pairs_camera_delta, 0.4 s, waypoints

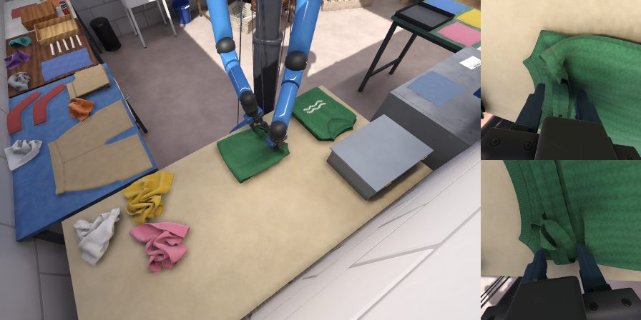R 97 -193 1221, 28 43 86, -80 60 -4, 46. L 187 -84 1146, 11 20 97, -84 55 -2, 46. Base. Camera 1792, -6 -52 -85

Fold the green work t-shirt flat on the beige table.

R: position x=+4 y=+3 z=+8 rotation rx=+0.0 ry=+0.5 rz=-0.2 | L: position x=+5 y=+3 z=+9 rotation rx=+0.4 ry=+0.3 rz=+0.0 | base forward=+0 left=+0 turn_left=+0.0
